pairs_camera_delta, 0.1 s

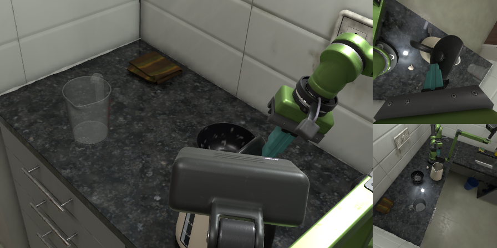R 147 49 812, -40 67 62, -90 -39 -16, 0. Camera 830, 7 -77 -64

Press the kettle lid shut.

position x=-20 y=-9 z=+17 rotation rx=+0.1 ry=-0.1 rz=+0.1
